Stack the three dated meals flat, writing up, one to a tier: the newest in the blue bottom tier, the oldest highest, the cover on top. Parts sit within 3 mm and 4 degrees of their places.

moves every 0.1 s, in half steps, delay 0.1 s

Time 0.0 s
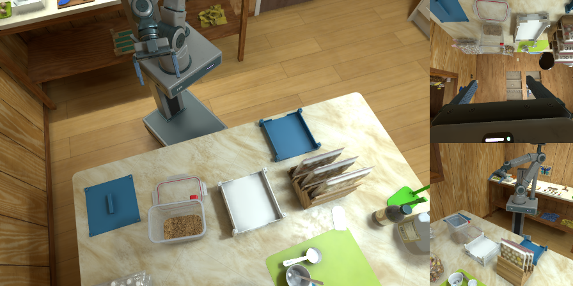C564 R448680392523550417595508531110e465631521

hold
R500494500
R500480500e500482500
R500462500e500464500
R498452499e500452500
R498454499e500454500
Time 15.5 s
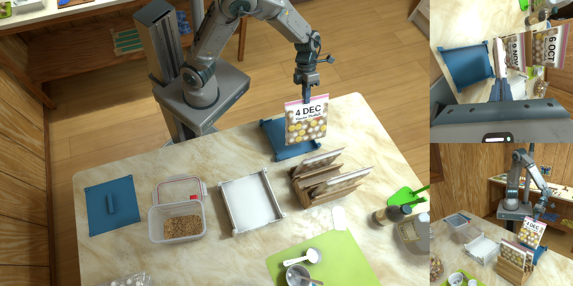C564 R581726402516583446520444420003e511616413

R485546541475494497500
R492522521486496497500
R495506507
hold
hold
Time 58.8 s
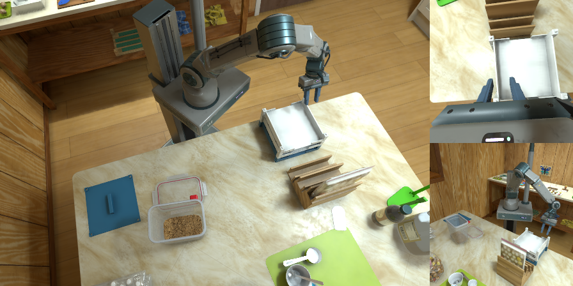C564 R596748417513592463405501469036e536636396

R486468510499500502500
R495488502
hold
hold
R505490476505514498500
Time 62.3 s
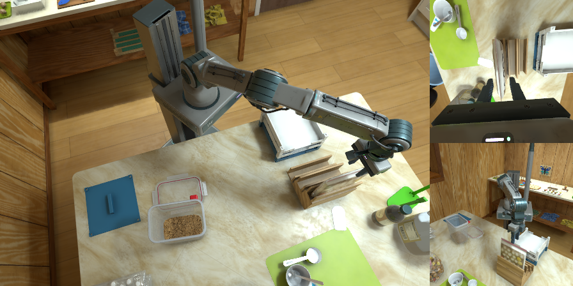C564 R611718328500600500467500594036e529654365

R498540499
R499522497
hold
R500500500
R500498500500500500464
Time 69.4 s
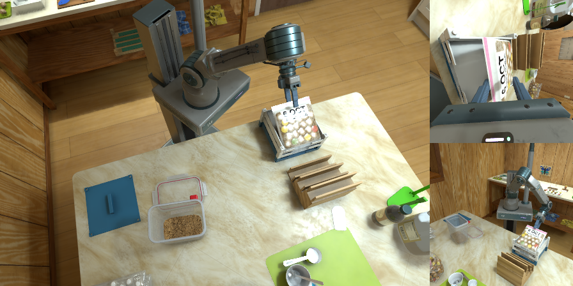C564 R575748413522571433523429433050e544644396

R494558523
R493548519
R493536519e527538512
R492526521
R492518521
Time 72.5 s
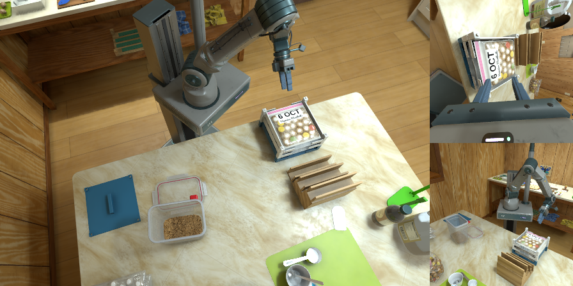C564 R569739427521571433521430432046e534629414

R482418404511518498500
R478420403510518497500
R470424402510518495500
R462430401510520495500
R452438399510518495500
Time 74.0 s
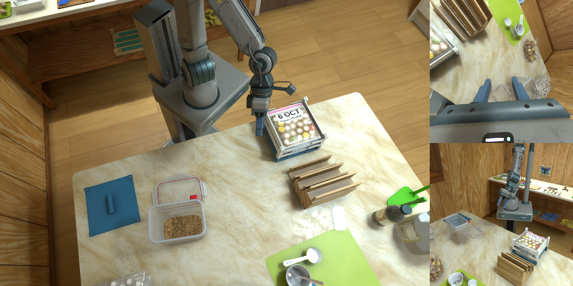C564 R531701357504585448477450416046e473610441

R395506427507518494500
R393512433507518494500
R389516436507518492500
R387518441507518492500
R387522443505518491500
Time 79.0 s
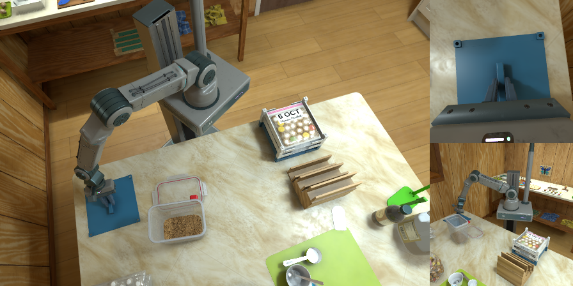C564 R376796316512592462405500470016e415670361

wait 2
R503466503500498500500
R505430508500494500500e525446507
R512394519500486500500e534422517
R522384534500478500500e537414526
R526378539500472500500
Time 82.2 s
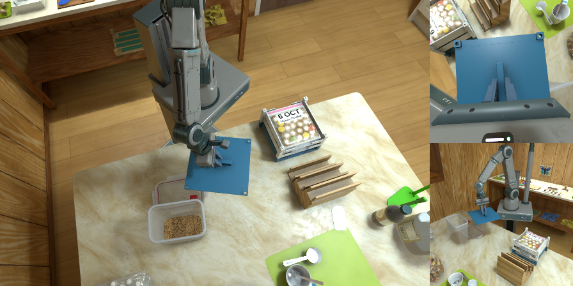C564 R500729340539592497492500400016e476612402

R621534519500480500500
R620534523498480499500
R618534527498480499500
R617534528501480498500
R617534535501480498500
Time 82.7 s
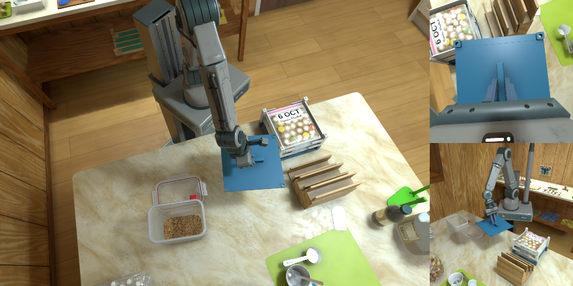C564 R530738345539592504510500400016e485615393

R615532540500480500500
R614530544500480500500
R609528545500482500500
R588524539500486500500
R564516528498490499500
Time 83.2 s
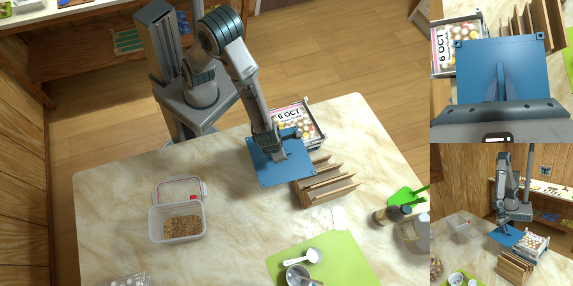C564 R560747356538592511527501404016e499621384

R533506514501494498500
R511500504
R500498500
hold
hold
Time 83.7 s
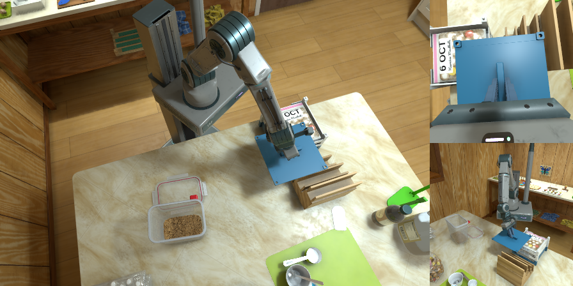C564 R568749360538592513531501405016e504624382

R508502531
R518506562
R526508586
R528508591
R527508593
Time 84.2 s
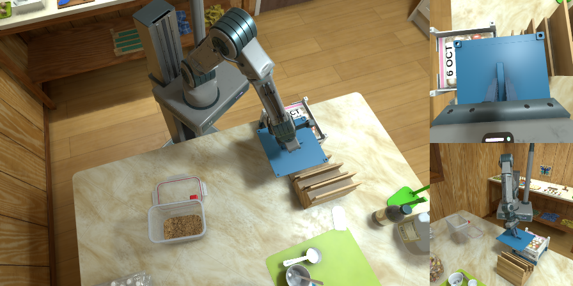C564 R571750368538592513531500405016e506623385

R527508593
R527508593
R527508589
R523516577
R518524560
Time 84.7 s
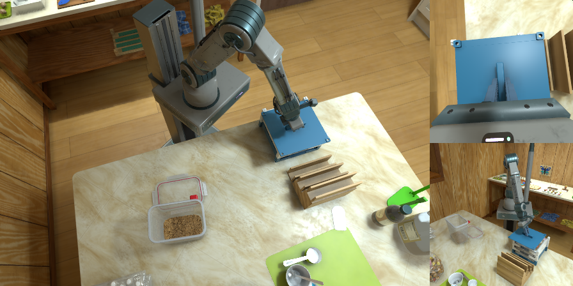C564 R578753393537592513531500405016e512623391

R510528536
R503526514
R499522502
R499516497
R500508500
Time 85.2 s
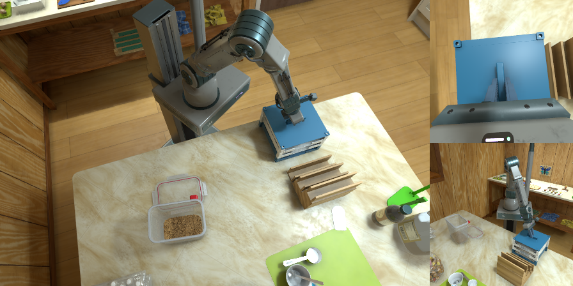C564 R581759402537592513531500405016e518628387

R500504500
hold
hold
hold
R501506503500500500531
hold
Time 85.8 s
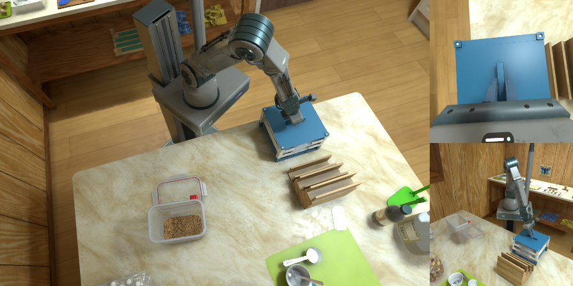C564 R581760402538592512531500405016e518628386

hold
hold
R498494499
R489468496
R475438493
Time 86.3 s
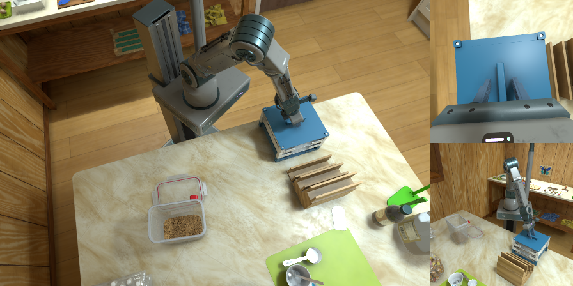C564 R581760402538592512531500405047e518629386

R463412491e436430598
R458402487e426432609
R460396487
R458400487
R464416489
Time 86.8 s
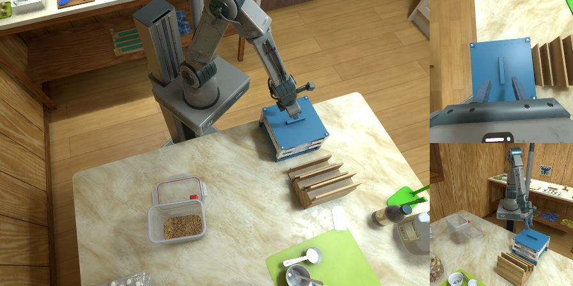C564 R571737399538592512531500405047e502614407

R474436490
R486466493
R495488496
hold
hold
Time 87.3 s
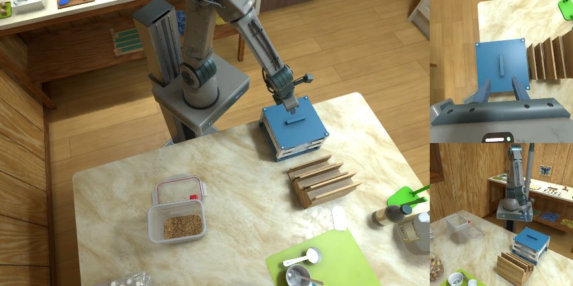C564 R567726397538592512531500405047e489610418

hold
hold
R500500500
hold
hold
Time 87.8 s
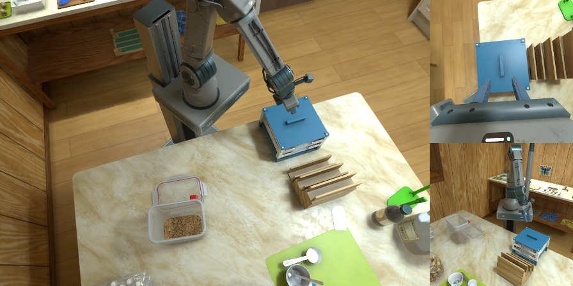C564 R567726397538592512531500405047e489610418

hold
hold
hold
hold
hold
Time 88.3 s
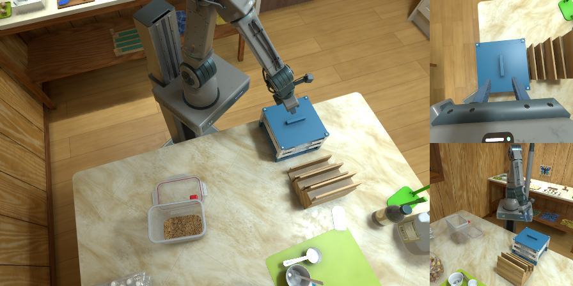C564 R567726397538592512531500405047e489610418

done
